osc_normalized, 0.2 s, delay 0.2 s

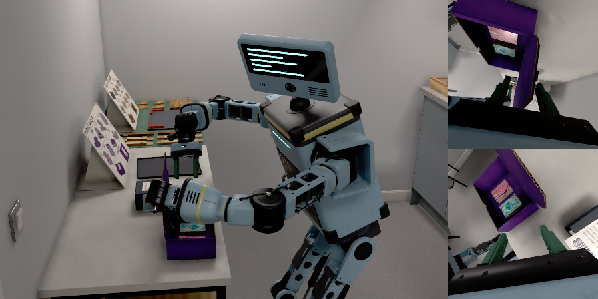R 459 -174 161, 13 53 -84, 82 -54 -21, 68. L 583 111 181, -14 -76 -63, 98 -18 -1, 52. Base. Camera 761 1591 969, -23 -90 -37, -97 25 -1

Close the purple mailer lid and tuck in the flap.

[0.316, -0.068, 0.030, 0.133, -0.189, 0.189, -0.23, 0.000, 0.000, 0.000, 0.000, 0.000, 0.000, 0.06, 0.000, 0.000, 0.000]
